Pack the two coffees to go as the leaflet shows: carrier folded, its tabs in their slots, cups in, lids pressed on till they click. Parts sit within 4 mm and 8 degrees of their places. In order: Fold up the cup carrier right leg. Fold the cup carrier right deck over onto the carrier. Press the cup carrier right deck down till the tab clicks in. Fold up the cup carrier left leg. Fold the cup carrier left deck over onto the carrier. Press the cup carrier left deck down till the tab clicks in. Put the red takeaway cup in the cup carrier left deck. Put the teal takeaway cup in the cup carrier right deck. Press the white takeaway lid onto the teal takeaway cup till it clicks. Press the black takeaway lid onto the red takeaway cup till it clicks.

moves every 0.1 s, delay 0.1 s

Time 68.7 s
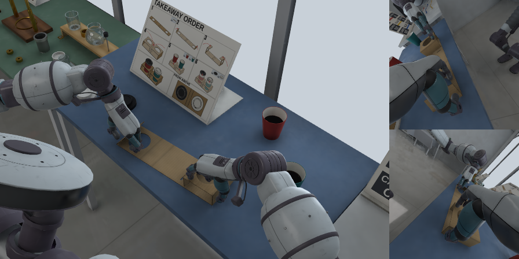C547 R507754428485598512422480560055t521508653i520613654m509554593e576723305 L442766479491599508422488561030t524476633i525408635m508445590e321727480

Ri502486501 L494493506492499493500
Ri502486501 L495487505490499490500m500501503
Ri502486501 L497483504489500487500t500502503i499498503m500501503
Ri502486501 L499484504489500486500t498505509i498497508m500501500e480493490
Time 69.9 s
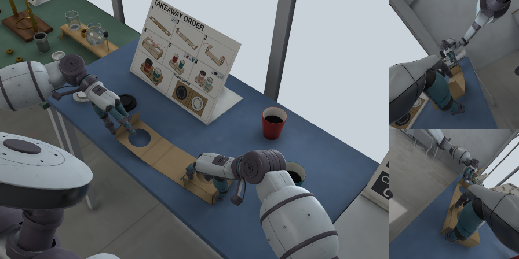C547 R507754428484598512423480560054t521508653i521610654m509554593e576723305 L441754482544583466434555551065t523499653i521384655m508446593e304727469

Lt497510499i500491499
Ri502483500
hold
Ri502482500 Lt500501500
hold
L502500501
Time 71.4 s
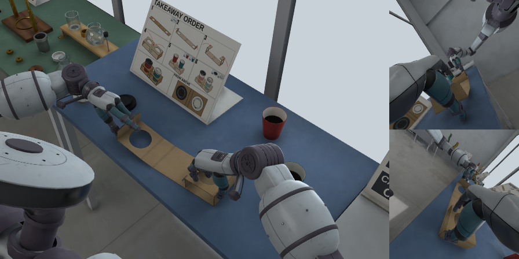C547 R506747429494599513422487561044t521508653i524589654m509554593e577718308 L446752480556571458443570543081t521511653i521374654m508446593e304735467

R462488525504501487500i498518500e501488550 L508501493
R454497532504501487500i498516501e498492562 L508498496
R452499532504501488500i499509500e494493565 L506496496
R451500531505501488500i499503500e488492569 L504496497
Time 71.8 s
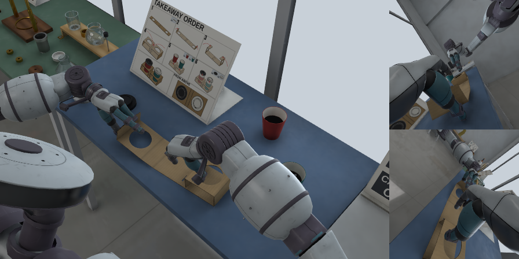C547 R489745441512598518421498562052t522508653i522606655m509554593e576714333 L449752478556571457444570543082t521512652i521374654m508446593e306737468

R453503530505501488500e484493568 L502496498501500500500
R462519524505501488500e484502555 L501497499501500501500
R473534516505501488500e486513538 L501498499
R486537507504500491500e490518520 L502498498501500501500
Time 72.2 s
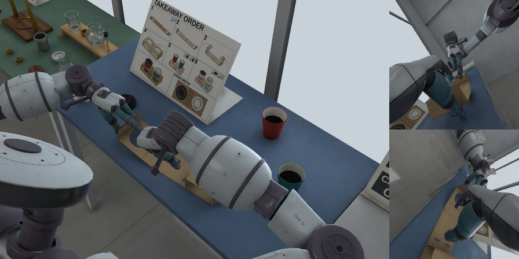C547 R475749451527593523423507563052t521508653i521608655m509554593e571713353 L449750477555572458443570544082t521512652i521374654m508446593e307736468

R495531501503500494500e496514506 L502497498501500501500
R500523499 L502498498501500501500
R500516499 L502498499501500501500
R500514500 L501498499501500501500
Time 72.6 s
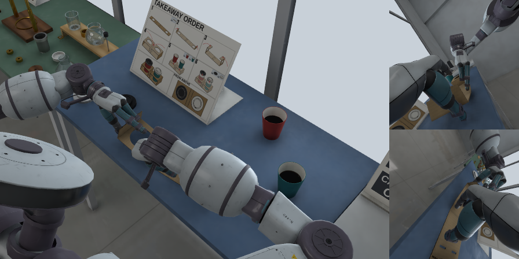C547 R473761452534590526424511564053t521508653i521608655m509554593e568719358 L450749477554573459442568545082t521512652i521374654m508446593e307735469

R500514500 L502496498501500502500
R501511500i501501500 L509489493503500505500
R502510500499500499500i502502500 L516482489505500507500
Ri502503500 L519477487504500505500t500498501
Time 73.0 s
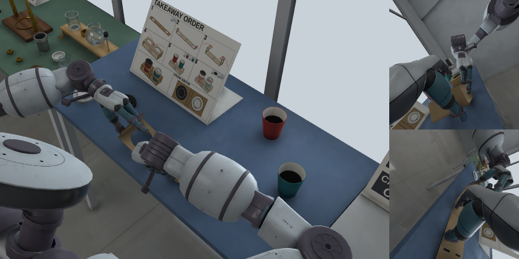C547 R472763452533590529423508564052t521508653i520606654m509554593e568721356 L453745474549578462438562548084t521514652i521374654m508446593e310734472

L519477486
Ri503503501 L521479485t500496501
L523482484e517501510
L525486482t501497501
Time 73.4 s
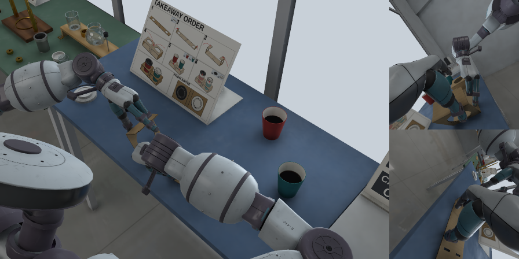C547 R473763452533590529423507564052t521508653i520607654m509554593e568722356 L460737468547580463437560549083t521513652i521374654m508446593e315734475

Ri504503501 L526491482
L526497481t501498501
Ri505503501 L523500483
L514501490
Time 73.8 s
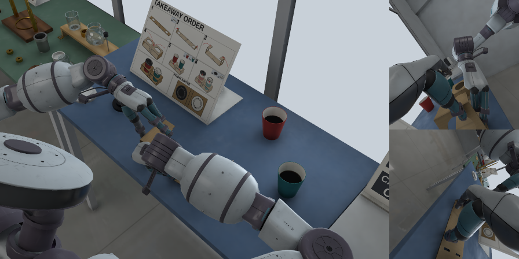C547 R473763452533590529423507564052t521508653i520607655m509554593e568722356 L471734460547580463437560549081t522511653i521374654m508446593e324736479

Ri505504500 L503501499
L486499511t500499500e485492496
R500509501 L472499520500499500500
R500502501 L463503525501499501500
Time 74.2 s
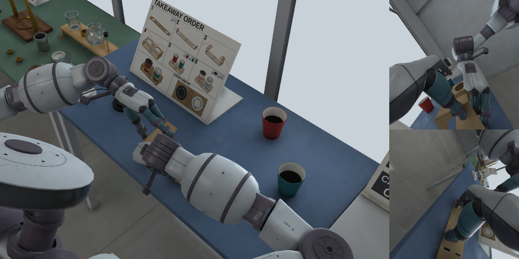C547 R473763452533590529423507564053t521508653i521608654m509554593e568722356 L470733461548580464437560549080t522510653i521374654m508446593e325736480

R500494501496500498500 L461510525501500502500t499496501i500502501
R500483501494500500500 L459515526502501503500t499493501i500505501e468483486
R501471501493500503500i502501500 L458515527503501504500t500490500i500509500e469479486
R505460501493500504500i497498500 L457509527504500506500t500490500i500510500e473475488
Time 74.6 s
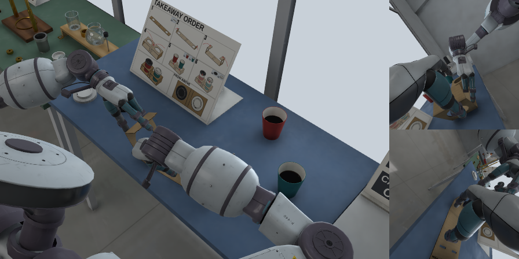C547 R473756452531592524423510563054t521508653i525611655m509554593e568716358 L450738473545582466435557550070t521503654i521381655m508446593e308728472

R511457500493500505500 L458503526506500508500t500490500i500510500e478475490
R527469498493500505500i496498500 L467505523506500508500t500490500i500509500e485481493
R542484496493500505500 L476510518504500506500t500497500i500503500e490487495
R550495494493500505500i499499500 L482514515503501505500t500486500i501513500m500500497
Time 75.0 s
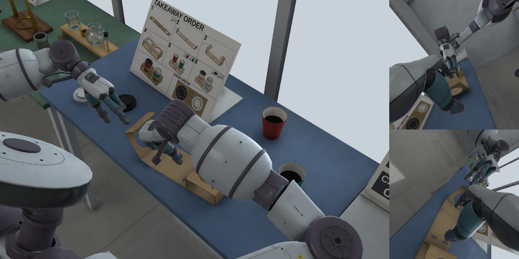C547 R480743451526595516423511562053t521508653i522609655m509554593e570709356 L436740482539588472430548553054t522493654i522391655m508446593e301720469

R552498494493500505500 L482515515503501505500t500500499i500501500m500499500
R551500494493500505500 L484522514504500506500t500498500i500502500m500500501
R550500495493501505500e507500472 L487528510505500508500
R551501494493501505500e505498477 L496526503505500508500
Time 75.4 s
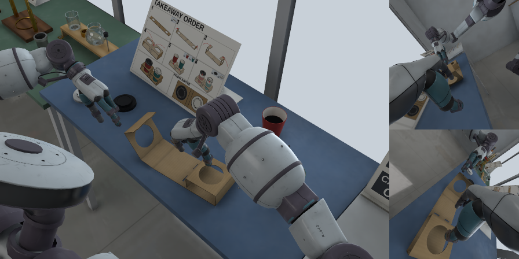C547 R501742448518598507421511561053t521508653i521608655m509554593e574710342 L429749488532592476427540556049t522490653i522395655m508446593e298718467

R550503495493500505500e504501480 L505518497505500506500
R539513496493500505500 L511513492503500504500
R526521498493500504500 L512508491
R513517499 L507505494
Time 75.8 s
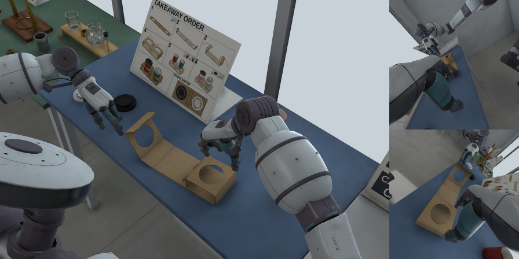C547 R520746446511599497421510560053t521508653i521608655m509554593e576711333 L431756486525595481424531558049t522489654i522395655m508446593e300720468

L502501498
hold
hold
hold
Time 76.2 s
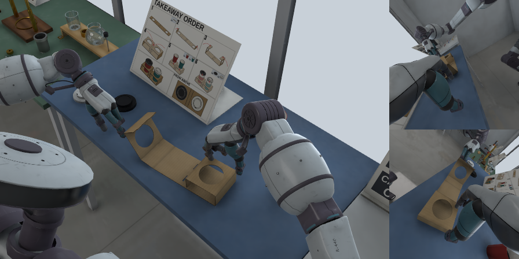C547 R521749446510599494421511560053t521508653i521608655m509554593e576713333 L432757485525595481424531558048t522489654i522395655m508446593e301721469

hold
R500506500499500501500
R500510500
R500508500
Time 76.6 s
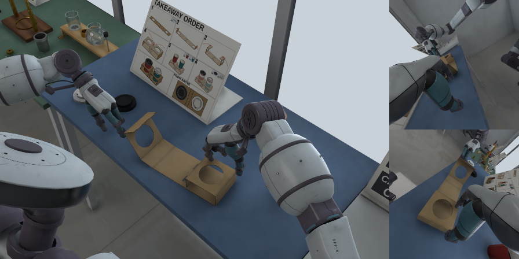C547 R521750446509599494421511560052t521508653i521608655m509554593e576713333 L432757485525595481424531558048t522489654i522395655m508446593e301721469

hold
Ri501501500
R501507500498500499500i501502500
hold
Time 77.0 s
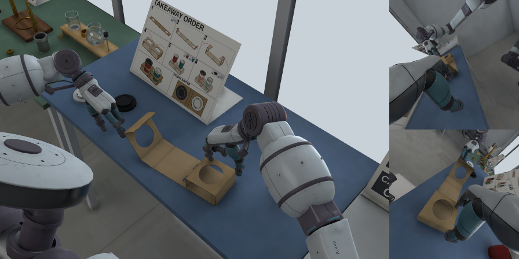C547 R521750446508600495420509560052t521508653i521607654m509554593e576714332 L432757485525595481424531558048t522489654i522395655m508446593e301721469

Ri501502500
L507501494499499498500t500503500i500497500
L519502481497498496500
L525499476496498495500
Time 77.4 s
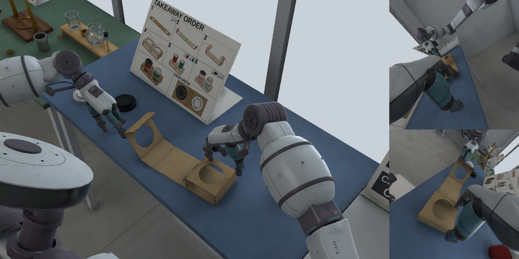C547 R521750446507600495420509560052t521508653i521607654m509554593e576714332 L434757483527594480424533557050t522490654i522394655m508446593e301721469

Ri502503501 L523493480495499493500e505507502
L520490485495499492500
L521492486495500492500
L523496485495500493500
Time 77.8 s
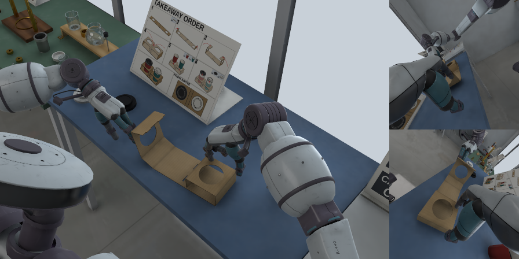C547 R522750446507600495421509560052t521508653i521607655m509554593e576714332 L444754474536590475427544553052t522492654i522393655m508446593e303725469

L524500484494500493500
Ri501503500 L523505483494500492500
R500507500498500498500 L522509484495500492500e511519501
L521510485496500494500i500499500e511517501
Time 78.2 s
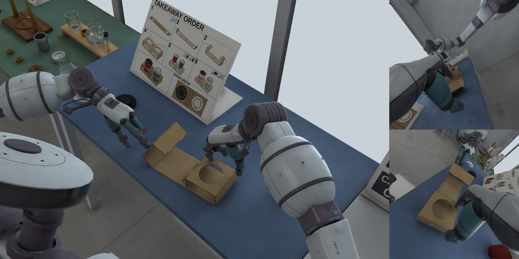C547 R522750446507600495421509560052t521508653i522607655m509554593e576714332 L455754466546583467433556549052t522492654i522393655m508446593e309735471

Ri501504500 L519510487497500496500e512516502
L517508488i499498499
L515505490
L513501491
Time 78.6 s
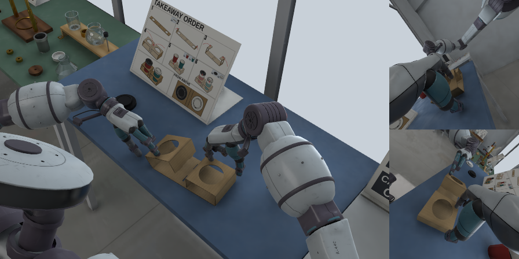C547 R522750446508600495421509560052t521508653i522608655m509554593e576715332 L463757461549580465435560547052t522491654i521391654m508446593e314740472

L512499493
L512496493501500501500t500502499
Ri500504499 L512493493504500505500
L512492492507500509500t500501500i501501501
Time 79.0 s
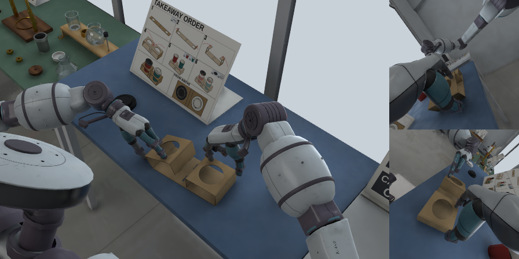C547 R522750446508600495421509560052t521508653i522608655m509554593e576715332 L467756458547581466434558548054t521492653i521391654m508446593e317742473

L512492491509500512500
Ri500504500 L513494491509499512500t500499500
L512495492509499512500e525485516
L511496493507500510500t500498500m500500499e523488514
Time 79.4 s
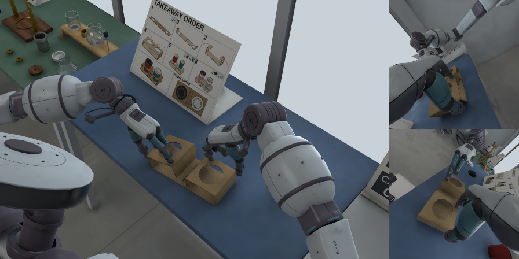C547 R522750446508600494421510560053t521508653i521608654m509554593e576715333 L472754455533591477426540554055t521494653i522391655m508446593e326737480

L509497494505500507500m500500498
R500507500i500504501 L506499496504500505500
L504499498m500500498
L503500499501500501500
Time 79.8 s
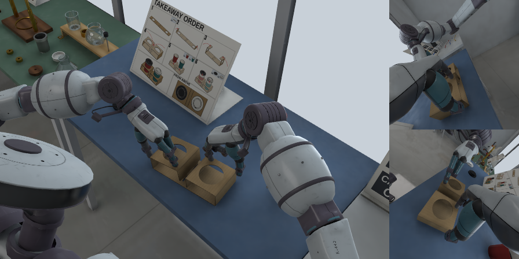C547 R522750446508600494421509560053t521508653i521608655m509554593e576714332 L474753453523596483423529556055t521494653i522391655m508446592e334733485

hold
L501500500
hold
Ri501505499
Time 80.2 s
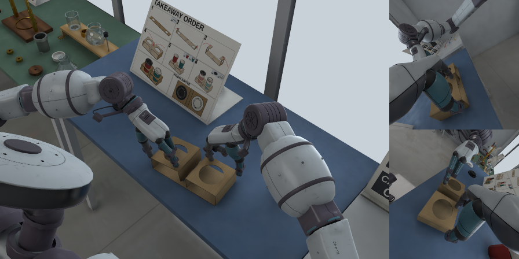C547 R522750446507600495421509560052t521508653i521608655m509554593e576714332 L475752452523596484422528556055t521494653i522391655m508446591e335733485

hold
hold
L500502500
L501503500
Ri500505500 L501505501
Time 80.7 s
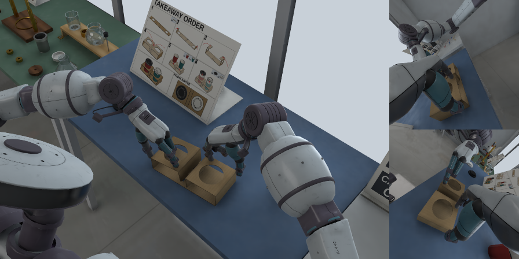C547 R522750446508600495421509560053t521508653i522608654m509554593e576714332 L475753452523596484422528556055t521494653i522391655m508446591e335733485

L501506501
L501507500
L501506500
L501505500
